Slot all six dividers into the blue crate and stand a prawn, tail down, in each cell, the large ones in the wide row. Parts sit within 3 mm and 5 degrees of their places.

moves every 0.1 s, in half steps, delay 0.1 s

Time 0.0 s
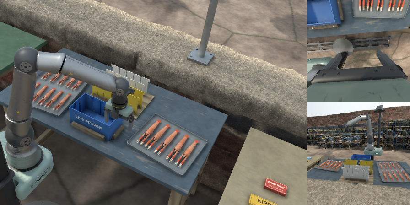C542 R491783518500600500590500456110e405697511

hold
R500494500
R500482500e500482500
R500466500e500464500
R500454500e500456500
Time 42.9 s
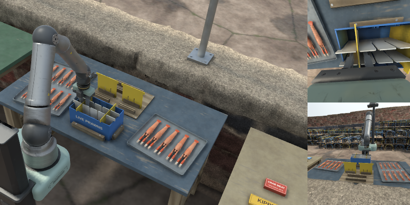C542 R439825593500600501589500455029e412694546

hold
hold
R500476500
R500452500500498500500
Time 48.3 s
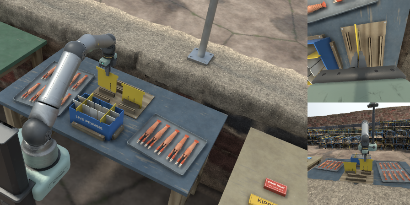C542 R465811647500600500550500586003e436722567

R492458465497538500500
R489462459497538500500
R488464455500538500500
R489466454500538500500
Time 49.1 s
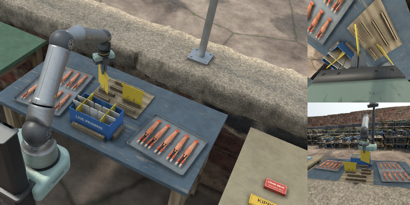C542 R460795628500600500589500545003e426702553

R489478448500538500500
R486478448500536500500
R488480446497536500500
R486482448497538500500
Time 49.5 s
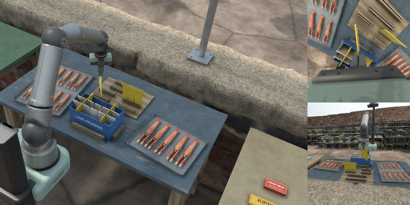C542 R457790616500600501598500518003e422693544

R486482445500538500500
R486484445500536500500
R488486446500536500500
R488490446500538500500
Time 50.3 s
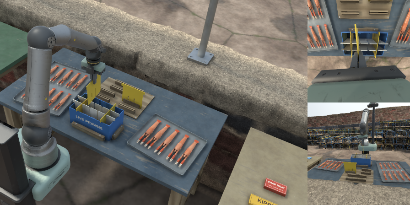C542 R452786592500600500593500462003e415682524

R494512475499512499500
R497510492
R500506497
hold
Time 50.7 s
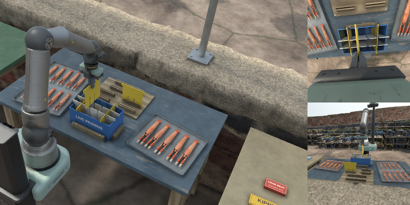C542 R451788587500600500589500455003e414680520

R500500500
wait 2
R500514500
R500530500503500500500
R499540501
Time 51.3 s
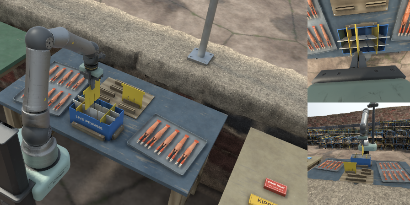C542 R451790587500600500590500455003e414680521

R500548500
R500564500
R500580500
R500586500
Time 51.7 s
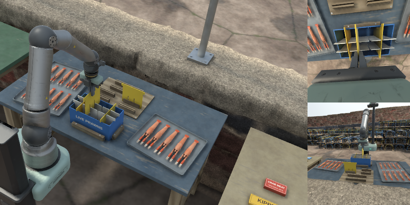C542 R450803587500600501590500456003e415683527

R500584500
R500574500
R500560500500500500500e508528544
R500542500
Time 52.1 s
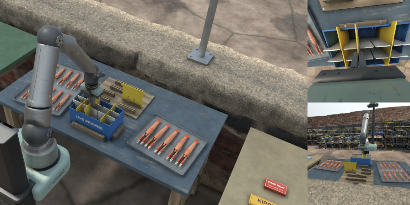C542 R451820587500600501589500455003e419690539

R500526500
hold
R500502500
hold
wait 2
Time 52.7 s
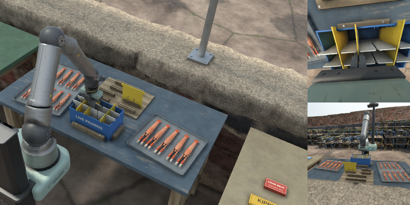C542 R451825587500600501589500455003e419693544

R500500500
hold
hold
hold
R500500500500500500526
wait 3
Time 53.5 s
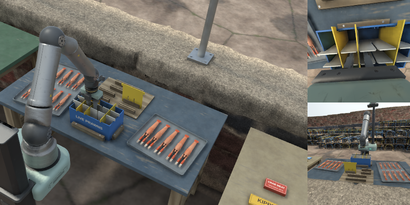C542 R451825587500600501589500455029e419693544

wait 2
R500476500
R500452500500502500500
R504436501500510500500
R510434510500520500500
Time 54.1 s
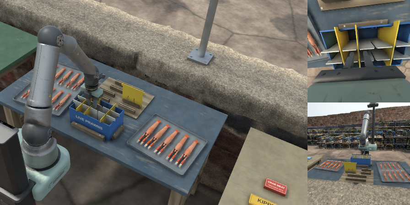C542 R451820587500600501589500455029e418690540

R520442517500530500500
R527452524500534500500
R535464530499536501500
R539472532499536501500
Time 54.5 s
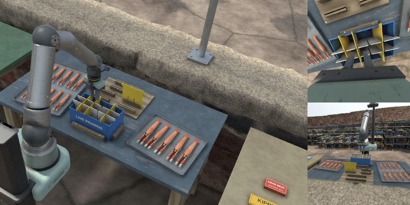C542 R455807591501600501578500438029e416687535

R544482535500536500500
R545486537500536500500
R545492537500538500500
R545496537500536500500
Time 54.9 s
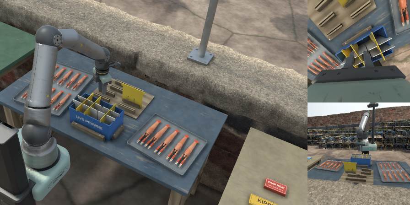C542 R464802598500600500558500418029e417690541

R546498539500536500500
R546502539500536500500
R546504539501536499500
R545506537501536499500
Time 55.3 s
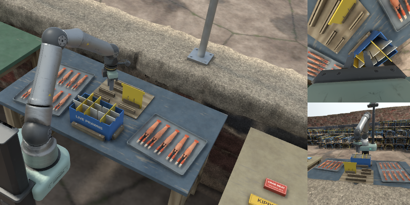C542 R474801607500600500533500405029e421697550

R543510539500536500500
R545512537500536500500
R546512536500536500500
R545514537500536500500
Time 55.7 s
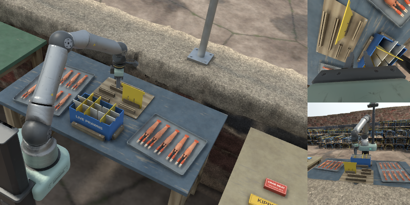C542 R484803615500600500505500400029e425706558

R545518537501536499500
R543520536501536499500
R542522535501536501500
R539526535501534501500
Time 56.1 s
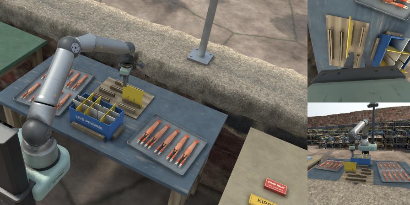C542 R494807623500600500477500403029e431717565

R534530528501528499500
R526530522501520499500
R516524512500510500500
R506514506
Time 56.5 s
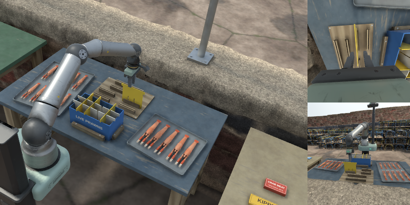C542 R501813630500600500457500410029e438728570

R501504501
hold
hold
hold
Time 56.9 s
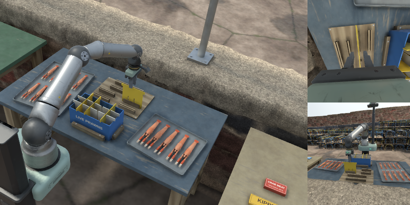C542 R502815630500600500456500410029e439730571

hold
R500524500e494512506
R500544500e497522511
R499544501
R500530500
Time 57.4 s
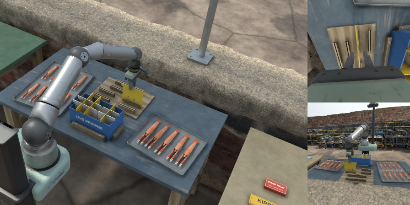C542 R502820630500600500456500410029e439733572

R499516499
R500506500
hold
R500500500500500500472
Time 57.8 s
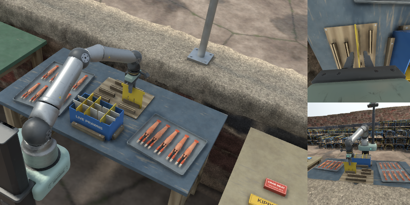C542 R502824630500600500456500410029e439734573

hold
hold
hold
hold
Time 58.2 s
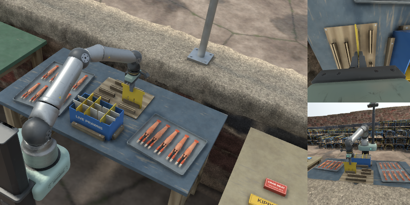C542 R502824630500600500456500410003e439735573

hold
R500480500
R500458500
R496442496500496500500
R493438490500488500500
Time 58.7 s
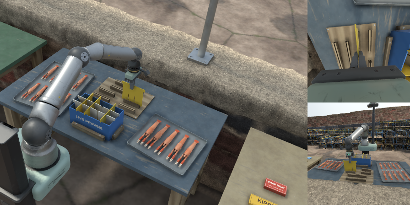C542 R502818630500600500456500410003e439732572

R486442483500476500500
R480450478500468500500
R475458471499464501500
R474460467499462501500
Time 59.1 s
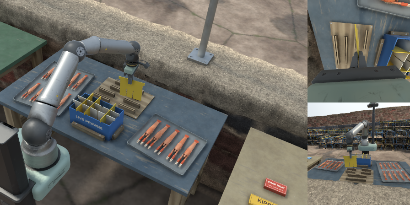C542 R498806626500600500474500403003e435722568

R472464465500462500500
R468468464500464500500
R468470461500464500500
R468470461500462500500
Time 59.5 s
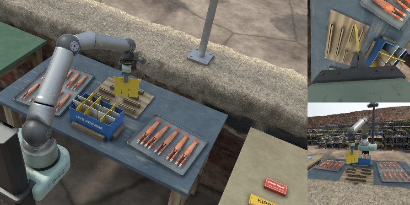C542 R492798618500600501503501400003e431710561

R467472460500462500500
R467476460497464500500e475460462
R467478460497464500500e475462462
R467478460500462500500e479462458
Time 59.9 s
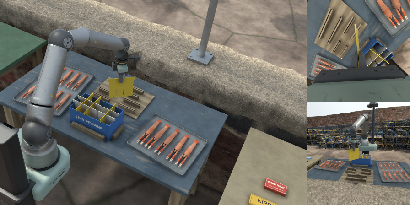C542 R484793609500600500531500405003e426700552

R467480457500462500500
R464482457499464501500
R462482458499464501500
R465484458500462500500
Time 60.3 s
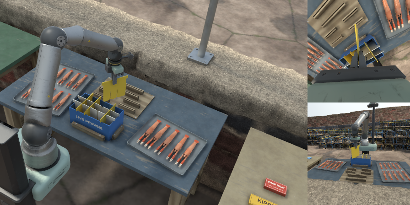C542 R477789600500600500557500418003e421691542

R467486457500462500500
R465488455499464501500
R462492455500464500500
R464496457500464500500
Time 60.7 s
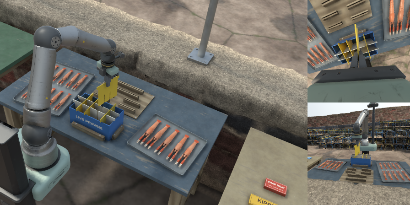C542 R469786590500600500578500438003e419685530

R468504461500470500500
R473510468499480501500
R483512481499490501500
R494510492500496500500
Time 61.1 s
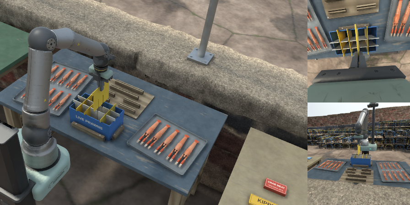C542 R462787582500600500589500454003e417680521

R500506497
hold
hold
hold
hold
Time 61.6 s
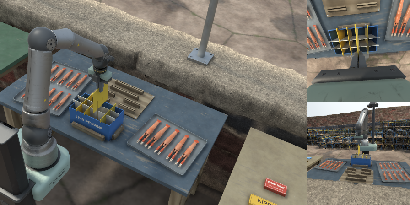C542 R462788582500600500589500455003e417680520

R499514501
R499530501501500499500
R500542500
R500548500
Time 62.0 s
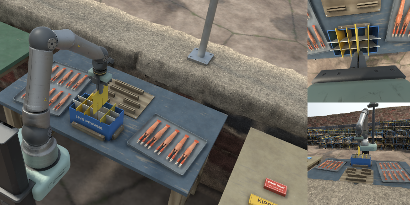C542 R462792582500600501589500455003e417681522

R501564501
R500580500
R500588500
R500584500
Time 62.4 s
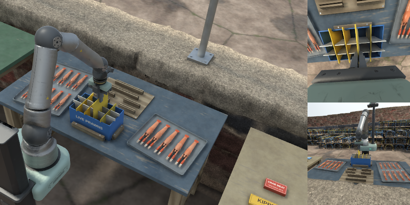C542 R462808582500600501589500455003e420685531

R500574500
R500560500
R499540499
R499524499
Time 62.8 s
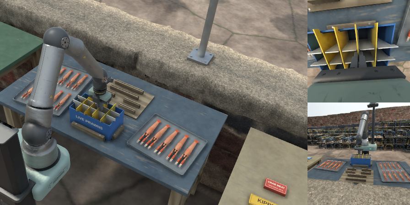C542 R462823582500600501589500455003e424691541

R500510500
hold
R500502500
hold
hold
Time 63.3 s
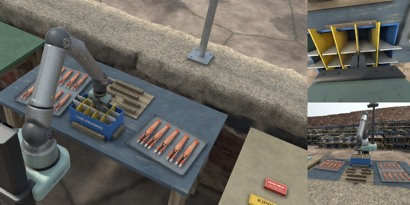C542 R462825582500600501589500455003e425693543

R500500500
hold
hold
hold
R500500500500500500526
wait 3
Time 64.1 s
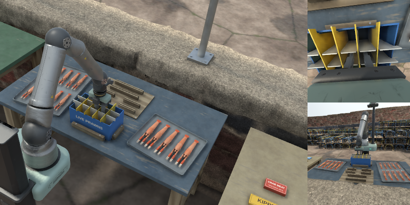C542 R462825582500600501589500455029e425693543

hold
hold
R500476500
R496452501
R472444506
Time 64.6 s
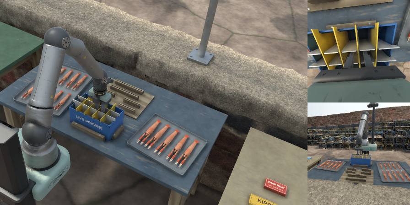C542 R462821582500600501589500455029e425692542

R445448517501500496500
R423460528510498490500
R409474534521498484500
R406486537525498480500
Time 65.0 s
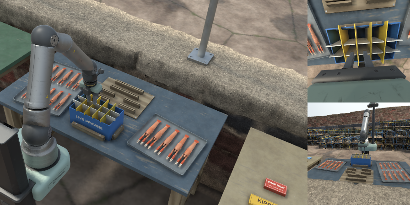C542 R448811586506600507590498456029e415686533

R406494537526498478504
R412502537527498481500e430498486
R419508533525498483500e425508497
R423516531525498485500e405518506
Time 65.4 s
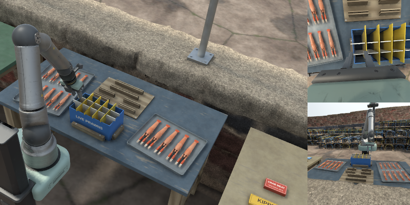C542 R429811594520594526590493456033e400683527

R420522531525498488500e379534508
R420528531527498490505
R419540533532494489500e347572506
R421554533534492491500e343596507
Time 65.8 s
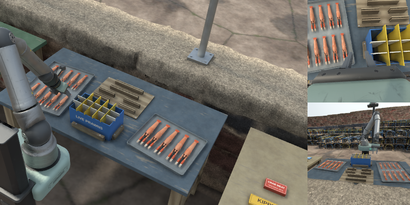C542 R411816601528585545590493456038e375690529

R431568528534490494500e353618511
R448578522535488495500
R469576515528490497500
R485566507518494495500
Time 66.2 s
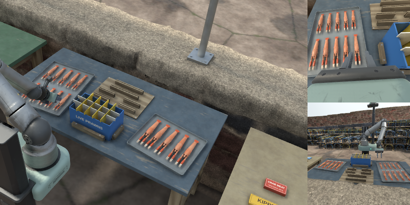C542 R398831607527569567593499463038e343715531

R494546503510496498500
R497526500504498499500
hold
hold
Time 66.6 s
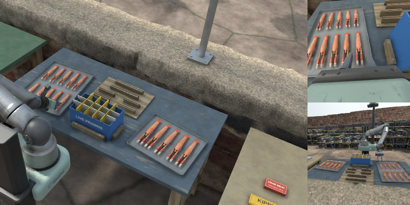C542 R396840608527564572594500465038e334732533

R501500499
hold
hold
R500516500
R500534500e490536510
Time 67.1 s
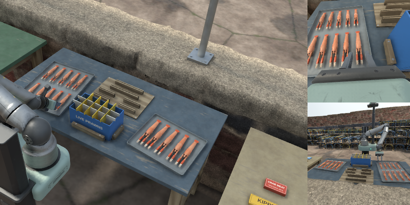C542 R396840608527564572594500465038e334732533

R500542500e486544512
R500538500e489540512
R500528500e493528507
R499516499e497516503
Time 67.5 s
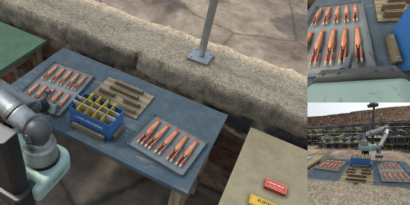C542 R397848608527564572594500465038e331740536

R499506499e499504501
hold
hold
R500500500500500500495
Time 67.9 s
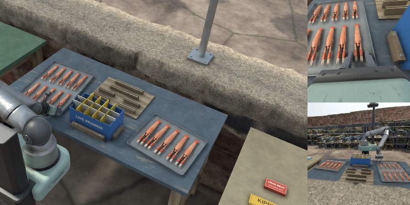C542 R396850608527564572594500465038e331743536

hold
R500500500500500500495
hold
R500500500500500500495
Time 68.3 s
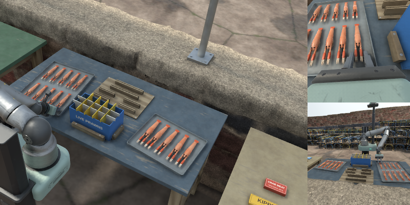C542 R396850608527564572594500465030e331743536

hold
R500500500500500500495
hold
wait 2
R503474500
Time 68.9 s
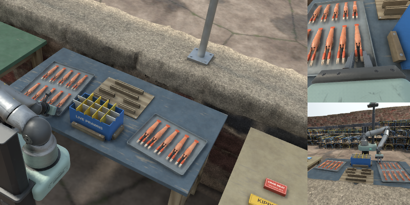C542 R396850608527564572594500465025e331743536

R507448498499500499500
R520424491497504497500e522422477
R529410487494508497500e532406470
R538410481484510499500e562380473
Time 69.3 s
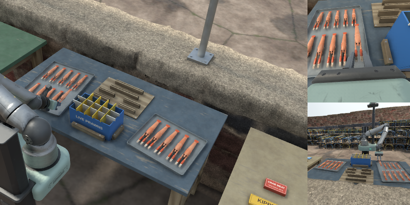C542 R399837606529565570593498463025e334732533

R545416477473510502500e592366477
R548422474466510503500e613368475
R548422471466510503500e627378469
R550424471466508506500
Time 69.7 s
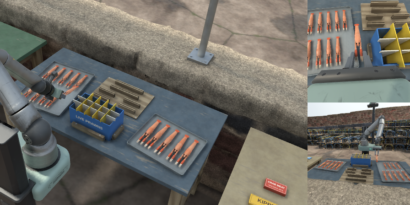C542 R409819601533578553590491457025e353704528

R552424469465506511500
R555424469465504513500
R555424469466502515500
R556424468468502516500
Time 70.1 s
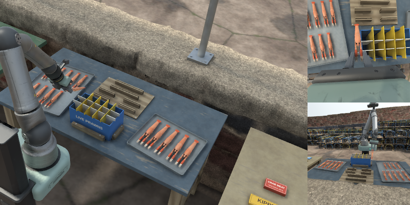C542 R421802594527592529589487457025e385683519

R555426466468502516500
R557428466468502519500
R559430465468502519500
R562432465469502520500
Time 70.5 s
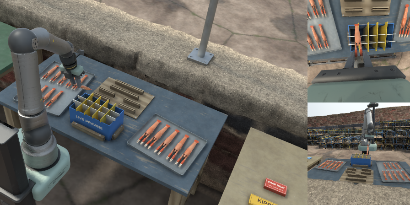C542 R433785586514599506590490459025e403677510

R562434465469502520500
R566438463469502520500
R567442462468504519500
R571448458468504519500
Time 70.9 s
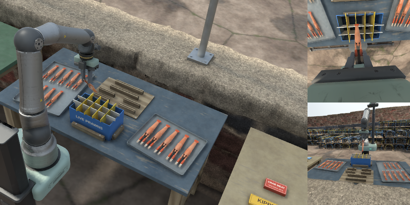C542 R448771578498599483591494459025e407678514

R576456456469504520500
R581476456468504519500
R578500459469504518500e531544591
R562538465469504515500
